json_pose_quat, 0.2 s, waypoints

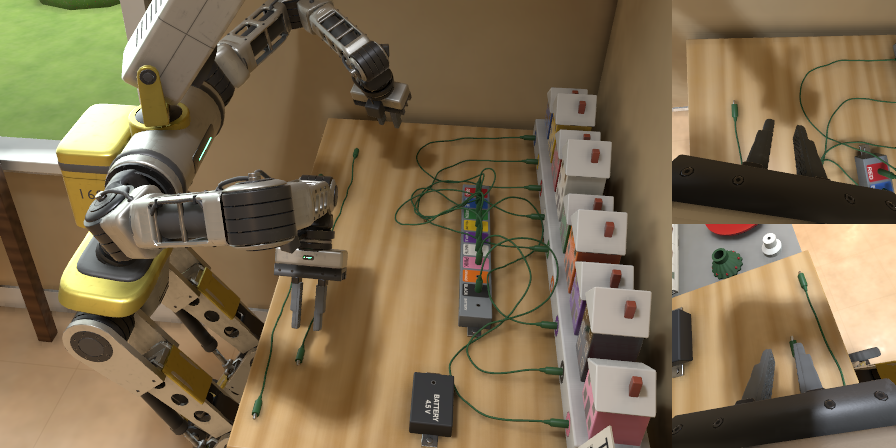R 322 -211 69, 0 -59 -81, -100 6 -4, 25. L 406 353 129, 17 47 -87, 95 -32 1, 25. Base. Camera 509 -1078 951, -12 78 -61, 99 14 -2
{"right": {"position": [0.322, -0.211, 0.069], "rotation": [0.213, 0.648, -0.695, 0.228], "gripper": 0.025}, "left": {"position": [0.406, 0.353, 0.129], "rotation": [0.145, -0.784, -0.565, -0.211], "gripper": 0.025}, "base": [0.000, 0.000, 0.000]}

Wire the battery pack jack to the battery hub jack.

{"right": {"position": [0.312, -0.222, 0.056], "rotation": [0.244, 0.657, -0.671, 0.241]}, "left": {"position": [0.366, 0.375, 0.093], "rotation": [0.161, -0.740, -0.623, -0.196]}}
